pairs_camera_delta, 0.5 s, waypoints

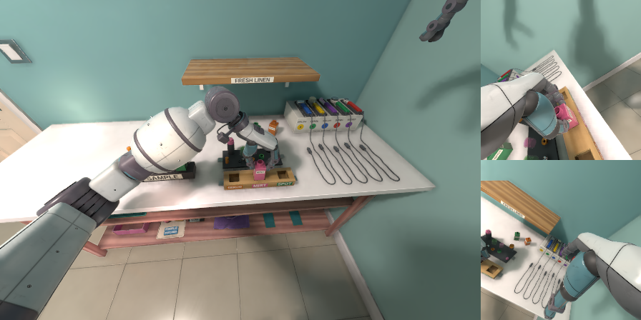R 422 -227 295, 0 70 71, -10 -71 70, 119, tips 21 -14 152, 30 130 154, 6 130 155. L 69 17 571, 1 71 71, -100 6 -5, 32, tips 22 -32 153, 33 -84 154, 9 -84 154. Base. Head -5 45. Camera 513, 0 -70 -71

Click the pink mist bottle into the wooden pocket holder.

R: position x=+0 y=+0 z=+0 | L: position x=+1 y=+15 z=+14 rotation rx=+0.0 ry=-0.1 rz=+0.0 grip=-15 thumb thumb_x=+3 thumb_y=-33 thumb_z=-11 index index_x=-2 index_y=+16 index_z=-4 middle middle_x=-1 middle_y=+17 middle_z=-6 | base forward=+0 left=+0 turn_left=+0.0
